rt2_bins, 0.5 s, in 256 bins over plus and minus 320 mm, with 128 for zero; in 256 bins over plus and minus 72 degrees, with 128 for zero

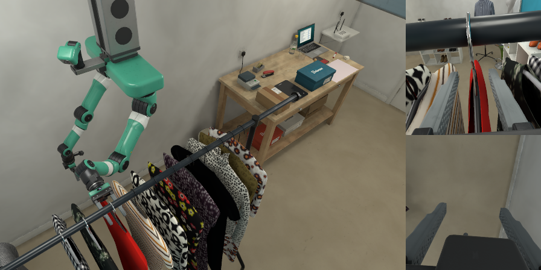R 379 -119 982, 0 0 -100, 0 -100 0, 80. L 381 628 1538, -3 98 -21, 100 3 0, 45. Base. Camera 514 1209 2557, -47 -51 -72, -78 63 6

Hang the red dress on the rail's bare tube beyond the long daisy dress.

0 128 128 128 128 128 128 0 128 128 128 128 128 128 255 128 128 128
